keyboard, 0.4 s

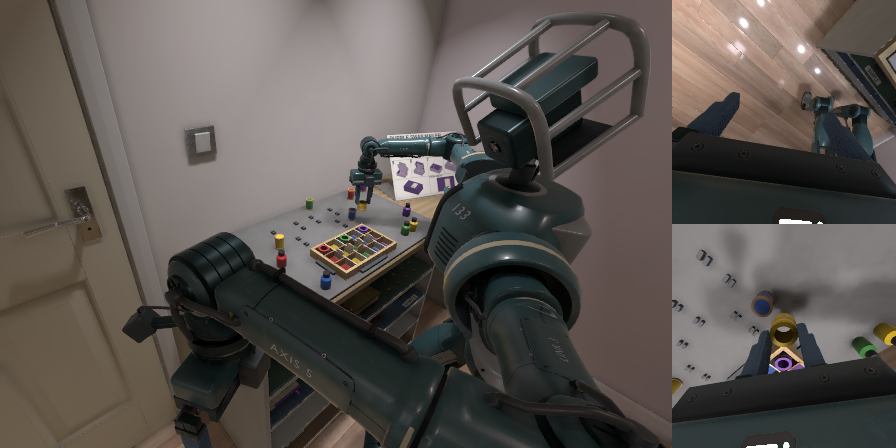R 144 541 1100, 1 100 0, 97 0 25, 34. L -95 404 228, 0 100 0, 28 0 96, 110. Base. Camera 650, 4 51 86, 100 -8 0

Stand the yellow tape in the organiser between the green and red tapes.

R> a40 s80 q1 x33
